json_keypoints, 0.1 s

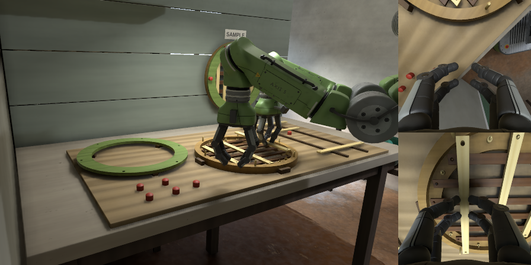R 466 -290 62, 0 0 -100, 81 59 0, 12, tips 18 -14 146, 18 14 146, -18 14 146, -18 -14 146. L 587 4 91, 0 0 -100, -97 25 0, 24, tips 18 20 147, 18 -20 146, -18 -19 146, -18 20 146. Base. Camera 636 739 350, 6 -97 -25, -100 -7 3
{"right": {"points": [466.3, -289.9, 182.4, 453.5, -299.4, 62.4, 479.4, -280.3, 62.4], "thumb": [18.4, -14.3, 145.7], "index": [18.4, 13.9, 145.9], "middle": [-18.4, 13.9, 146.1], "ring": [-18.4, -14.3, 145.7]}, "left": {"points": [587.5, 3.8, 211.0, 566.3, 9.4, 91.0, 608.4, -1.6, 90.9], "thumb": [18.4, 19.8, 146.8], "index": [18.4, -19.7, 146.4], "middle": [-18.4, -19.4, 146.2], "ring": [-18.4, 19.8, 146.3]}, "base": [0.0, 0.0, 0.000]}

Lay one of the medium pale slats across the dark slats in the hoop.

{"right": {"points": [466.3, -289.5, 177.5, 458.4, -295.5, 57.5, 474.5, -283.6, 57.5], "thumb": [18.3, 0.1, 139.4], "index": [18.4, -8.0, 135.6], "middle": [-18.4, -8.4, 135.4], "ring": [-18.4, 8.1, 135.6]}, "left": {"points": [587.4, 3.7, 211.0, 566.2, 9.3, 91.0, 608.4, -1.7, 91.0], "thumb": [18.4, 20.3, 146.6], "index": [18.4, -19.4, 146.3], "middle": [-18.4, -19.3, 146.3], "ring": [-18.4, 20.4, 146.3]}, "base": [0.0, -0.1, 0.000]}
